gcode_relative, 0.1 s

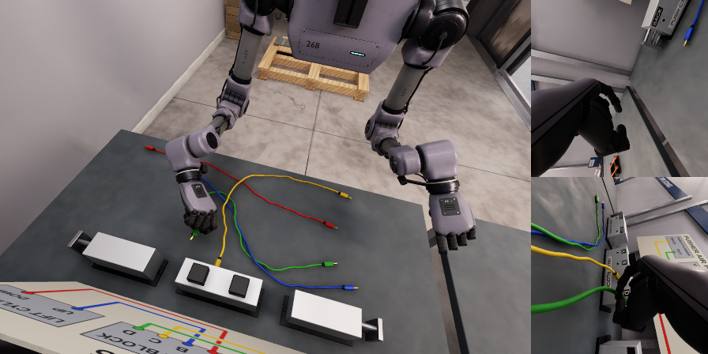R 548 -245 77, 64 -7 -76, 36 91 22, 1, tips 13 34 108, 22 56 110, 5 45 63, -12 43 55, -28 41 51. L 433 384 163, 16 59 -79, -99 8 -14, 11, tips 16 -28 109, 23 -65 109, 5 -43 74, -11 -40 66, -27 -38 60. Base. Camera 780 -50 700, -60 -8 -79, -24 97 9

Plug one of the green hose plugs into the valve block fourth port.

T1 G91 G1 X3.9 Y8.0 Z-6.2 A0.3 B-0.1 C3.9 S0.0
